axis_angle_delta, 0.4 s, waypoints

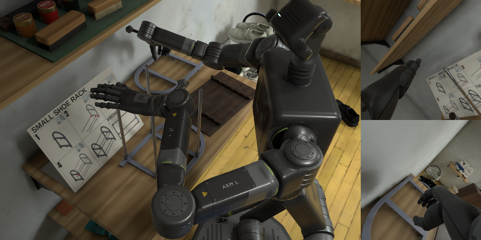R 447 -621 145, 0 0 -100, -38 -92 0, 32, tips 15 23 125, 21 70 126, 4 70 125, -13 71 121, -27 73 110. L 487 -2 391, 54 -15 -82, -79 22 -57, 29, tips 56 -104 74, 27 -144 96, 4 -153 102, -18 -145 98, -40 -121 88. Base. Camera 268 759 1170, 4 -69 -73, -100 -5 0

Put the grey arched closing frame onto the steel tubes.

right position: -0.4 0.1 -9.7; rotation: 0.21 0.97 0.13 0.1; gripper: 3.3; thumb: 0.0 0.0 0.0; index: 0.0 0.0 0.0; little: 0.0 0.0 0.0
left position: 0.1 0.0 -0.1; rotation: 0.43 0.89 -0.15 0.1; gripper: 3.0; thumb: 0.0 0.0 0.0; middle: 0.0 0.0 0.0; little: -0.1 -0.2 -0.3
base: 0.0 0.0 0.0
